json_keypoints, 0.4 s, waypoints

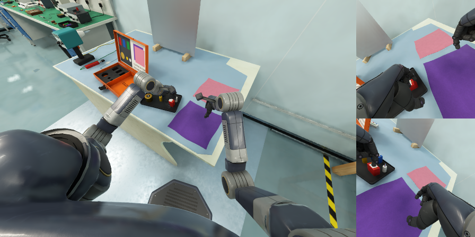R 532 -10 110, -2 16 -99, 100 9 0, 33, tips 15 14 124, 15 80 125, 6 44 74, -10 40 66, -21 39 60. L 542 188 111, -3 -17 -98, -98 19 0, 34, tips 15 -13 124, 15 -80 125, 6 -44 74, -10 -40 66, -21 -39 60. Base. Camera 101 23 615, 55 16 -82, 28 -96 0
{"right": {"points": [534.2, -29.8, 228.8, 505.7, -12.8, 110.5, 558.8, -7.7, 110.4], "thumb": [14.6, 13.7, 124.2], "index": [14.8, 80.2, 124.9], "middle": [5.9, 43.8, 74.3], "ring": [-10.1, 40.3, 66.2], "little": [-21.4, 39.0, 59.9]}, "left": {"points": [545.7, 208.9, 229.5, 515.6, 193.3, 111.3, 568.6, 183.3, 111.4], "thumb": [14.9, -13.0, 124.1], "index": [14.7, -80.2, 125.3], "middle": [6.2, -43.7, 74.3], "ring": [-10.1, -40.1, 66.1], "little": [-21.3, -39.0, 59.8]}, "base": [0.0, 0.0, 0.000]}

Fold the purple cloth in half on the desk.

{"right": {"points": [534.5, -31.1, 228.7, 506.0, -13.8, 110.4, 559.0, -8.8, 110.4], "thumb": [14.4, 13.8, 124.1], "index": [14.7, 80.4, 124.9], "middle": [6.0, 43.9, 74.5], "little": [-21.1, 39.1, 60.0]}, "left": {"points": [545.9, 207.6, 229.6, 515.8, 192.2, 111.4, 568.6, 182.2, 111.5], "thumb": [14.7, -13.2, 124.0], "index": [15.0, -80.6, 124.8], "middle": [6.2, -43.8, 74.8], "ring": [-10.2, -40.2, 65.3], "little": [-20.5, -39.0, 59.9]}, "base": [8.5, -59.7, 0.104]}
